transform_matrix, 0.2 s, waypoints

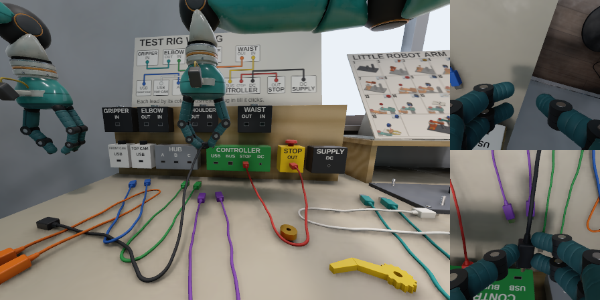R 519 -26 137, 12 -2 -99, 14 99 -1, 10, tips 0 -13 145, 12 14 146, -12 12 146. L 597 312 122, 12 -2 -99, 2 100 -2, 21, tips 0 19 146, 12 -18 146, -12 -18 146. Base. Head -9 9. Camera 188 -15 171, 97 -16 -16, -16 -99 0
right matrix: -0.984 0.137 0.116 0.519 0.136 0.991 -0.021 -0.026 -0.118 -0.005 -0.993 0.137; gripper: 0.010; thumb: 0.000 -0.013 0.145; index: 0.012 0.014 0.146; middle: -0.012 0.012 0.146
left matrix: -0.992 0.025 0.123 0.597 0.023 1.000 -0.019 0.312 -0.124 -0.016 -0.992 0.122; gripper: 0.021; thumb: 0.000 0.019 0.146; index: 0.012 -0.018 0.146; middle: -0.012 -0.018 0.146
base: 0.000 0.000 0.000
head: -0.164 0.161

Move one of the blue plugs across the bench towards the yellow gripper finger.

right matrix: -0.954 0.282 0.103 0.508 0.280 0.959 -0.036 -0.054 -0.109 -0.006 -0.994 0.137; gripper: 0.000; thumb: 0.000 0.005 0.136; index: 0.012 0.000 0.140; middle: -0.012 -0.002 0.140
left matrix: -0.992 -0.001 0.124 0.601 -0.003 1.000 -0.015 0.280 -0.124 -0.016 -0.992 0.119; gripper: 0.020; middle: -0.012 -0.018 0.147
